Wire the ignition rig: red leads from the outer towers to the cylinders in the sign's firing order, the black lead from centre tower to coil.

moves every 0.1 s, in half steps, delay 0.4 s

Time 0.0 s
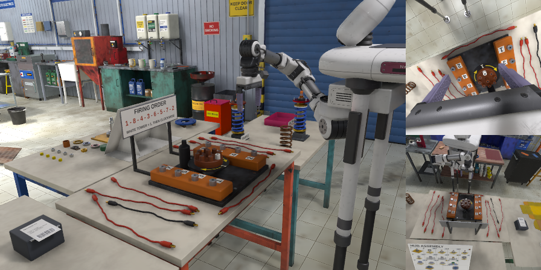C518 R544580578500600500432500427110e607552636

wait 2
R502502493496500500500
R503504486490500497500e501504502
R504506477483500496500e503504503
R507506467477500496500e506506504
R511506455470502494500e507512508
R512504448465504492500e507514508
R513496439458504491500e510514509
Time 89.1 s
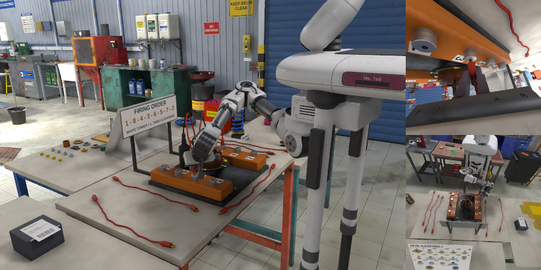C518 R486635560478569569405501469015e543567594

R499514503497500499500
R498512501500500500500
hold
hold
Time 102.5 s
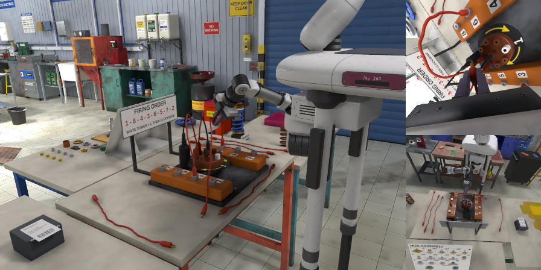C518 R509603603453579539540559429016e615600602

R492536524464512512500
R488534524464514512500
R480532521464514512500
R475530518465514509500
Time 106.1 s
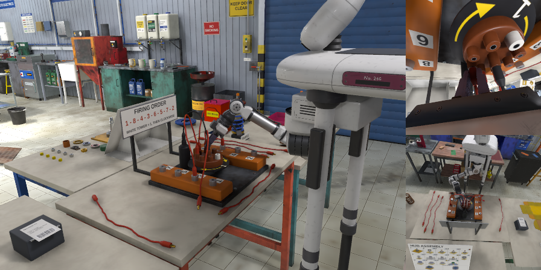C518 R498633615438579497505501400016e610631595

R500498500
R502496499
R502496499
hold
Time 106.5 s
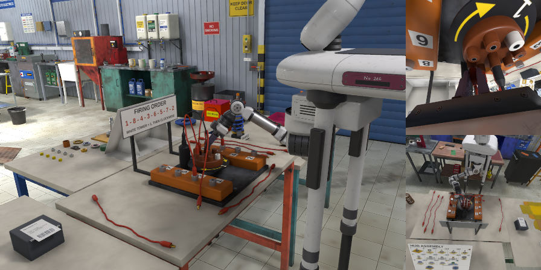C518 R498633615438578498505501400016e610632595

hold
R502498499
R502500499500500500512
hold
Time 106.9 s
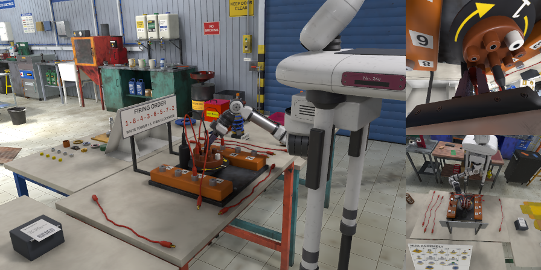C518 R498633615439579497505500400016e610631595

hold
hold
hold
hold
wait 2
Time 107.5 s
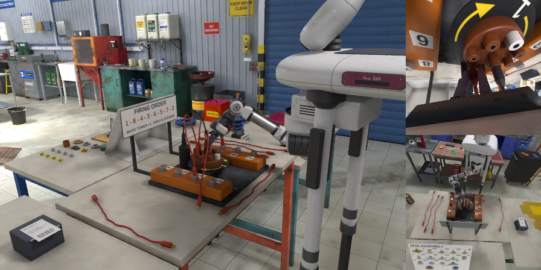C518 R499633615439579497505500400028e610631595

R517486500
R536472499498500501500
R548468492492510495500e529482497
R549472481483522489500e528476500
R543482466480530488500e527478498
R535494452480532488500
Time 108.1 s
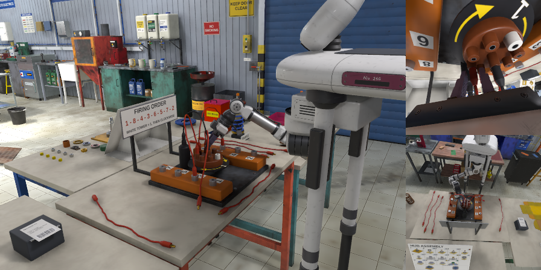C518 R501631615439579497505500400028e612630595

R526504441482532488500
R517510433484530487500
R512512431484532487500
R507512429483532489500
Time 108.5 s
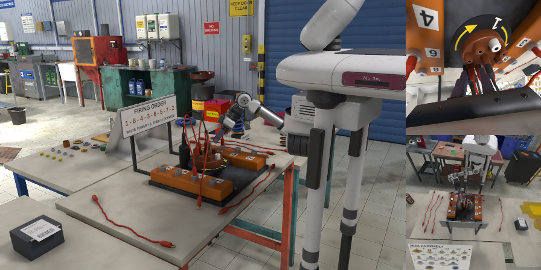C518 R511626610444583498488489401028e618626594

R501510429483532489500
R495508431484532487500
R490506431484532487500e466472524
R489506432482532488500e464468524
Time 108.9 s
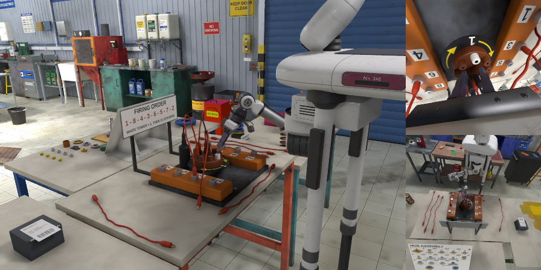C518 R514628595451587500464480409028e618626594

R487506434482532488500e468448527
R484508436482532488500e464442529
R482510436482532488500e452456525
R483510438484532487500
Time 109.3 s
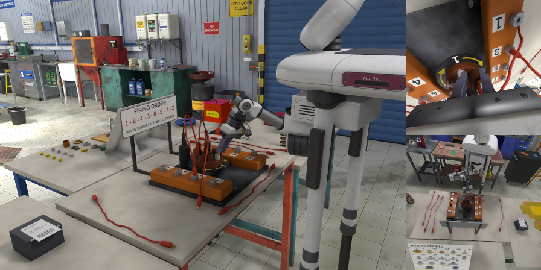C518 R513629580459591501442475423028e612621599

R481510441484532487500
R478510444482532488500
R477510445482532486500
R475508445482530486500
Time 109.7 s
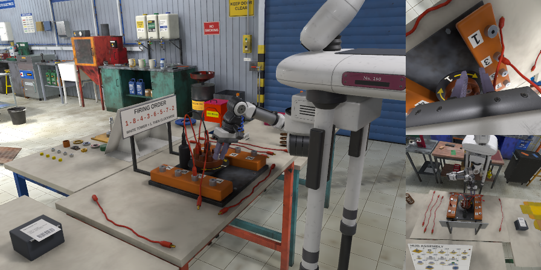C518 R510631567468595498423473442028e602611604

R471506447482530486500
R467504448482530486500
R464502452482530486500
R462504452483530485500
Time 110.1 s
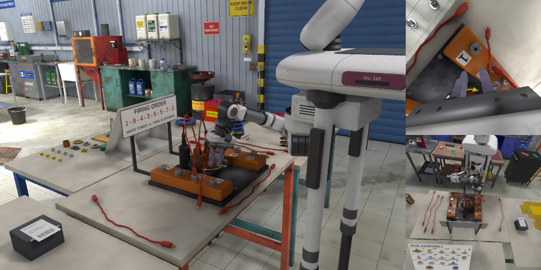C518 R505633555477597493409476465028e587608607

R464512456483530485500e439496491
R468520461483530485500e451500491
R476528471486526486500
R482536477491522487500
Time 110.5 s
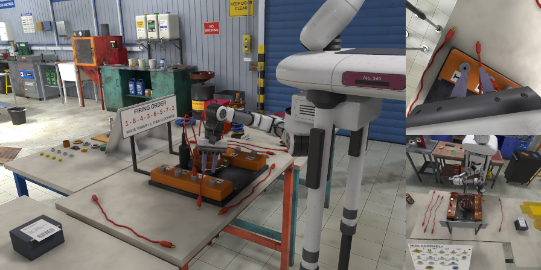C518 R499634545485598485402483486028e575607607

R491534487495516491500
R495528493496510495500
R499518496499506496500
R499510498
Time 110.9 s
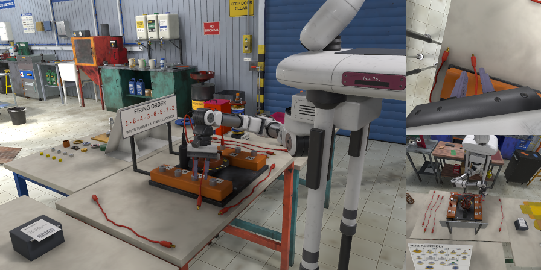C518 R492639536493597477401495511028e563609605

R500504500
R500502500
hold
hold
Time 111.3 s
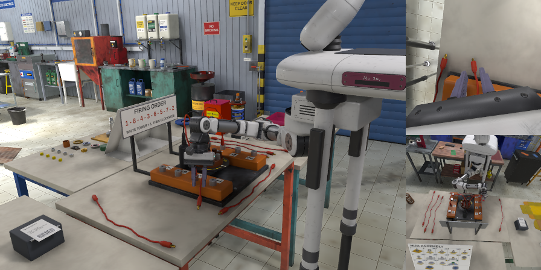C518 R491644535496597475402500518028e562611604

hold
R499520498504502499500
R500540496506502500500
R500548494508502499500
R500546496508502499500
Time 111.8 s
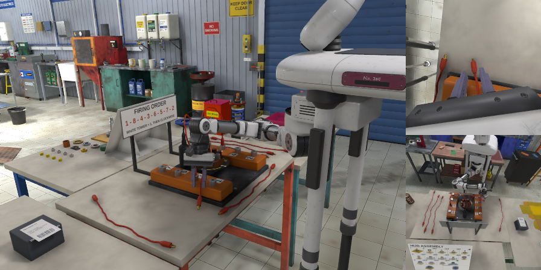C518 R491645535496597475402500518028e562611604

R499540496
R499536496502502499500
R499528498
R499522498e502504499
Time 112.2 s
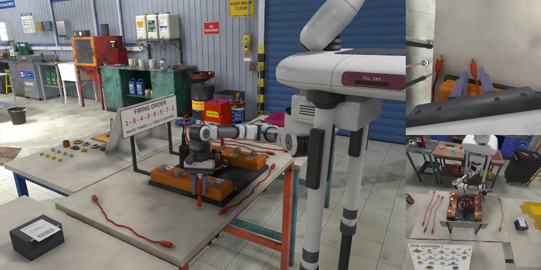C518 R491654534496598480402500519028e561614603

R500514500
R500510500
hold
hold
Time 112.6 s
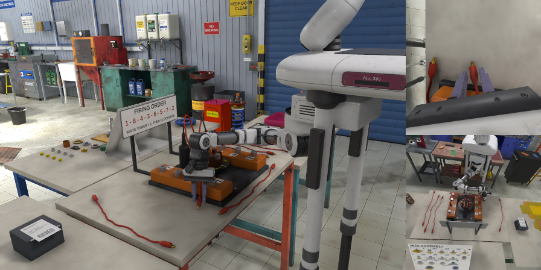C518 R491660533496598481402500520028e561617602

R500500500500500500472
hold
hold
hold
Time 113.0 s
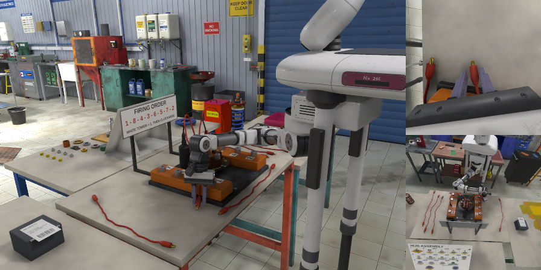C518 R491661533496598481402500520028e562617602

hold
hold
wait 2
R500478500502500499500
R500452500504500499500
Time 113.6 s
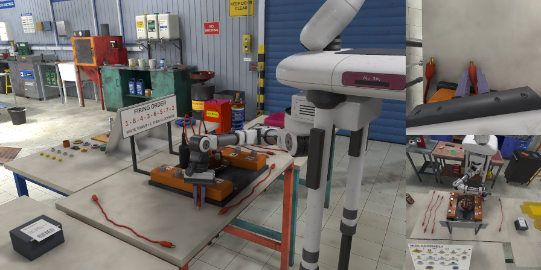C518 R491661533496598481402500520016e562617602

R499424498509500496500
R499406498515502494500e450422498
R499398498523504493500e445384496
R497396503527504492500
R494396513527504492500e474314478
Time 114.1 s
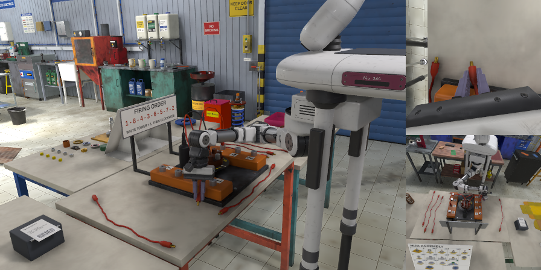C518 R491652533497599484402501520016e558611603

R492400523527504492500e492310469
R484398536529504491500e495354464
R476406548529504491500e486412465
R461434564531506490500e481440467
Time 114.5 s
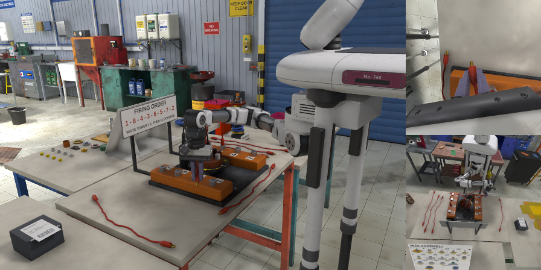C518 R490631534503600502403502523016e548584600

R450460575533504492500e472456466
R440494579536504493500e463476469
R438526578534504493500e454494470
R442554572531504492500
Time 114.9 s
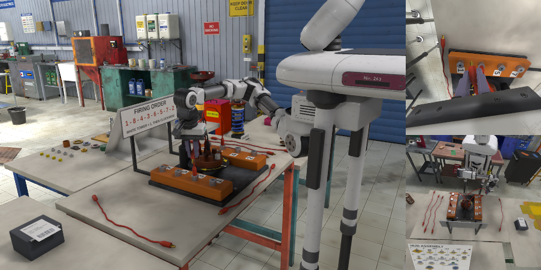C518 R485612544510597523404503527016e545560593

R452568566531504492500
R471568554526504494500
R487562544520502497500
R497546531513500499500
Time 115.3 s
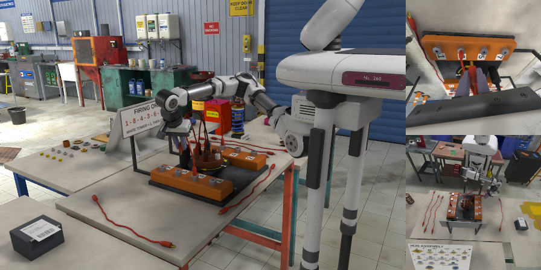C518 R473615560517588545405502531016e537558587

R502532521508500499500
R502518512e500502500
R502510506502500499500
R503504501
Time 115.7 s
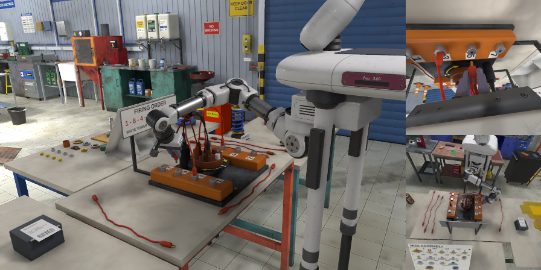C518 R469627570521579557406501533016e531563585

hold
hold
hold
hold
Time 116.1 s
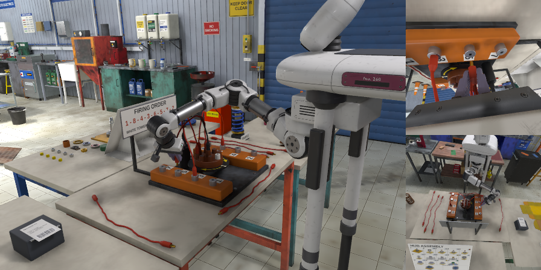C518 R469630572521578559406500533016e531564585

R500510504
R501520508501500497500
R500524506
R499522503
R500518500
R500514500
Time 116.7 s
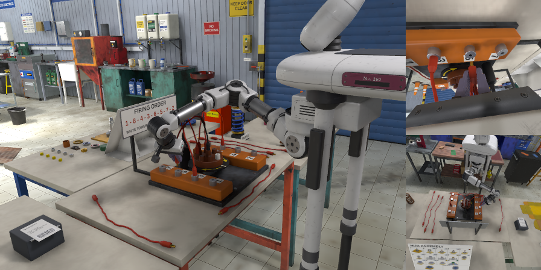C518 R469631572521578559406500533016e531564586

R500514500
R500514500
hold
hold
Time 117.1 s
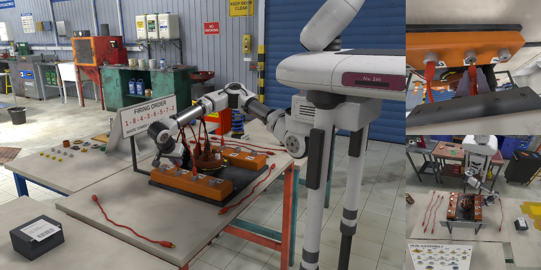C518 R469636573522578559406501533016e530567586

hold
R498510501
R498518501
R498522501498500501500
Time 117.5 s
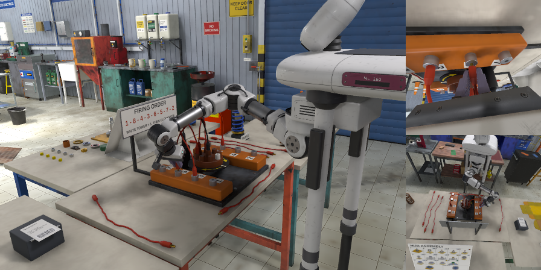C518 R470637573522578559406501533016e530568586

R499522503497500503500e504504505
R499518503
R498514501500500500500
hold
hold
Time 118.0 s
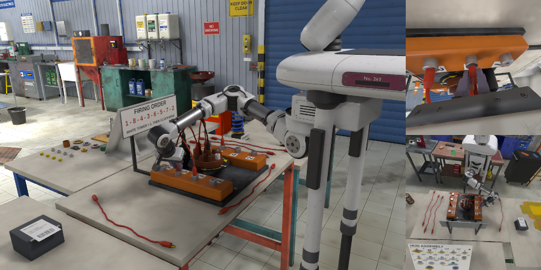C518 R470640573522578559406501533016e529570586

R498506501
R499498503
hold
R498496501
